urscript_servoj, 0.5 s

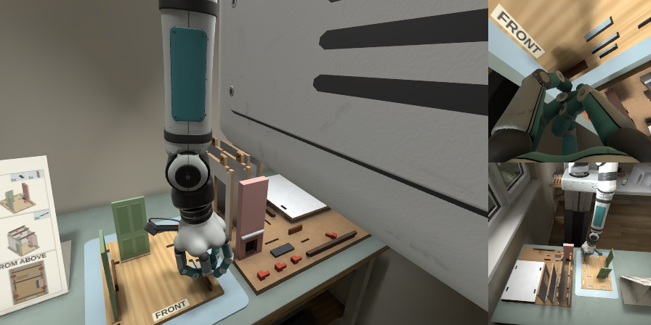R joints -23 69 108 -51 9 159, 438 124 59, 1 -14 -99, 8 -99 14, 14, tips 0 -8 137, -20 7 92, 11 15 147, -11 15 147, 14 4 119. Torso joints 934. Base. Camera 58 258 469, 82 -45 -36, -46 -89 5
servoj([-0.3952, 1.2049, 1.8784, -0.8949, 0.1635, 2.7800])
rq_move(232)
set_thumb([0.000, -0.008, 0.137])
set_index([-0.020, 0.007, 0.092])
set_middle([0.011, 0.015, 0.147])
set_ring([-0.011, 0.015, 0.147])
set_little([0.014, 0.004, 0.119])
set_torso([0.934])
set_base([0.000, 0.000, 0.0000])

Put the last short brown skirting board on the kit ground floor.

servoj([-0.3313, 0.8281, 2.1382, -0.5442, 0.2428, 2.4608])
set_index([-0.020, 0.007, 0.094])
set_middle([0.011, 0.016, 0.147])
set_ring([-0.012, 0.016, 0.147])
set_little([0.016, 0.005, 0.115])
set_base([0.000, 0.000, -0.0001])
